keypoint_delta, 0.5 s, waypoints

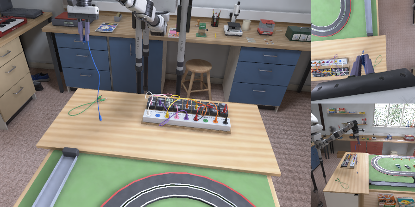R -281 373 968, -4 96 -27, -100 -4 -1, 11. Base. Camera 890, 1 58 81, 100 -2 0

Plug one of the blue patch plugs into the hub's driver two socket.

R522501471444481457471483476 B500500500
